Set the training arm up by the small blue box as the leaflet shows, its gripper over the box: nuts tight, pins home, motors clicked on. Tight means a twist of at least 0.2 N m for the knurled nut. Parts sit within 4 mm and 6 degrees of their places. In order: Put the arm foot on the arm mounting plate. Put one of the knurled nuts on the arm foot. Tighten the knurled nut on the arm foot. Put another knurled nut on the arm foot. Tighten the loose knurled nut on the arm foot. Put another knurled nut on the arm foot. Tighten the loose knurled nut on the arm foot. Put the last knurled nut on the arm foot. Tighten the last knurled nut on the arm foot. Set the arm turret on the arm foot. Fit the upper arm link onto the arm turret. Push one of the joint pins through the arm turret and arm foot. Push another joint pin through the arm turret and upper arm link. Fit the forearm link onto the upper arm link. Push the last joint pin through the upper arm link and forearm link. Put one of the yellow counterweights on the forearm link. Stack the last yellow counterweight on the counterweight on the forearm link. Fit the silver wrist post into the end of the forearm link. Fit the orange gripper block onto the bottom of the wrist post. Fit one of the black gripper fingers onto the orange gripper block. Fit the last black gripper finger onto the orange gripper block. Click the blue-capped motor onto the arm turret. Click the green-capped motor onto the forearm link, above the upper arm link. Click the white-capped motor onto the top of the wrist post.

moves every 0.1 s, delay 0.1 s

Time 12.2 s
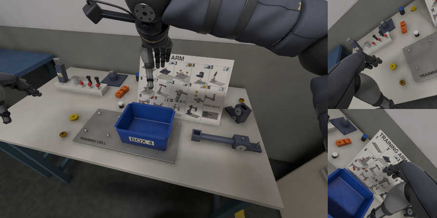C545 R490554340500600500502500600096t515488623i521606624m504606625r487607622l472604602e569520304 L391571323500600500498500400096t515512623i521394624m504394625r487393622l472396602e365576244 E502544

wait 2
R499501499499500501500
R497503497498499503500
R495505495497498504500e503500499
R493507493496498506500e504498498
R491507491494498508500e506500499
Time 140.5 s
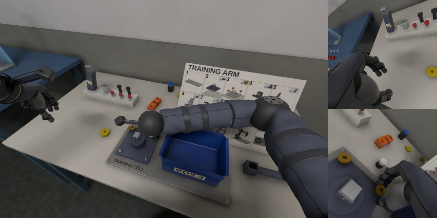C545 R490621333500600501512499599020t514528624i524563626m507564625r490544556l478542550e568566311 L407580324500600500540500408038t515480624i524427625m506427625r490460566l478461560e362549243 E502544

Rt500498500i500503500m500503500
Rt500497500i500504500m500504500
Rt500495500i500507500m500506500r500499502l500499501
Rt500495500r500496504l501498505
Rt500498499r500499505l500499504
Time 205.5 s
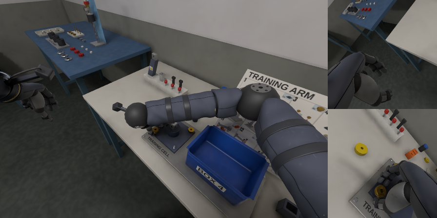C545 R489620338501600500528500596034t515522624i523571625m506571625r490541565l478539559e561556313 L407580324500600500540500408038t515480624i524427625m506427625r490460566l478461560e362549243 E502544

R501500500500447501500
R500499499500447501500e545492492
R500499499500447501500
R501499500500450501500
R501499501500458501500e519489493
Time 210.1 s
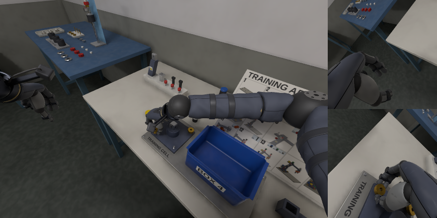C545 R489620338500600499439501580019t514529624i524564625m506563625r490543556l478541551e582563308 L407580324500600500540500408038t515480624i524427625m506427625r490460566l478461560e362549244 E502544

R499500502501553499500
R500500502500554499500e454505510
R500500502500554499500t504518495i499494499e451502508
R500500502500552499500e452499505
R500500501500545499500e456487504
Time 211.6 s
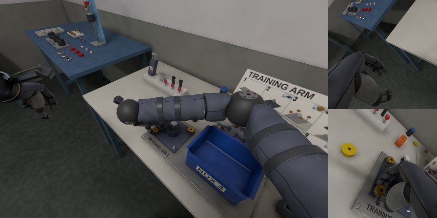C545 R489620338500600500569500573024t512526625i523565625m506565625r490543556l478541551e551563312 L407579324500600500540500408038t515480624i524427625m506427625r490460566l478461560e362549243 E502544

R500500500t501496500i500505501m500505500
Rt502495499i500506500m500506499r500500503l501498503
Rt502497500m500504500r500498506l500498505
Rr500499504l500499504
Rt501500500r500498506l500500502
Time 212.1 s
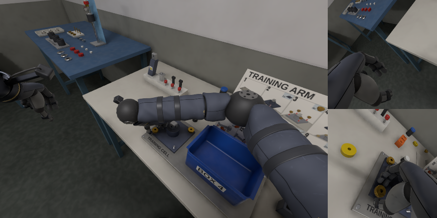C545 R489620338500600500569500573035t514521624i523571625m506571625r490542561l478539555e551563312 L407579324500600500540500408038t515480624i524427625m506427625r490460566l478461560e362549243 E502544

R500500500500497500500l500500502e501494501
R500500500500484500500r500498503e510481502
R500500500500470500500r500500502
R501499500500458500500l501500502
R501500499499450501500
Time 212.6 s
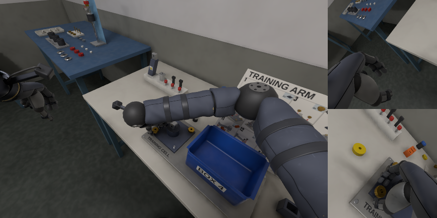C545 R489620338501600500524500597035t515521624i523571625m506572625r490541565l479539558e560556313 L407579324500600500540500408038t515480624i524427625m506427625r490460566l478461560e362549244 E502544

R501500500500447501500r500500501
R501500500500447501500l500500501e546493492
R500500499500447500500
R500499499500448501500
R501499500499456501500e523490492
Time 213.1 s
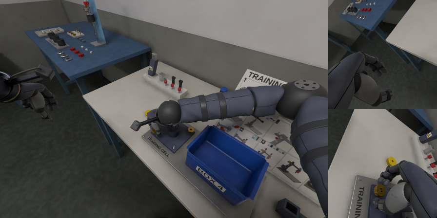C545 R489620338501600500439501579035t515521624i523571625m506572625r490540566l479539559e582553309 L407580324500600500540500408038t515480624i524427625m506427625r490460566l478461560e362549243 E502544

R501499501499463501500
R500500501500466501500
R500500501500468501500
R500499502500469501500
R500499501500469501500e500527500
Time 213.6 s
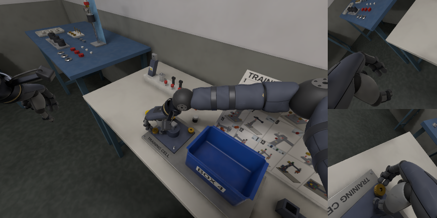C545 R489621338501600500404501527035t515521624i523571625m506572625r490540566l479539559e585552307 L407580324500600500540500408038t515480624i524427625m506427625r490460566l478461560e362549243 E502544

R500500500500466500500
R501501500500462500500
R500500500500459500500
R500500500500454500500
R499500500500449500500
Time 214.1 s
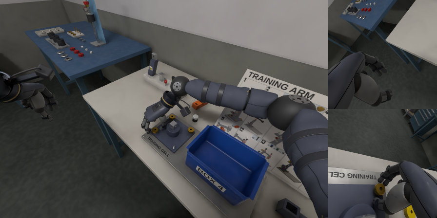C545 R489620338500600500411500455035t515521624i523571625m506572625r490540566l479539559e575565310 L407580324500600500540500408038t515480624i524427625m506427625r490460566l478461560e362549243 E502544

R499500500500447500500
R499500500500448499500e442495505
R500500499500454499500
R500500500501462499500t500503500i500497500m500496500
R501500501501477499500t500505500i500496500m500495500
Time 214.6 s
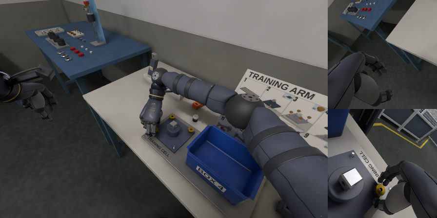C545 R489620338499600499479499402034t515522624i523571625m506571625r490540566l479539559e548565311 L407580324500600500540500408038t515480624i524427625m506427625r490460566l478461560e362549243 E502544

Rm500495500
Rt500504500i500496500m500495500
R500500500t500504500i500496500m500495500
Rt500504500i500496500m500500499
Rt500504500i500501500m500501499
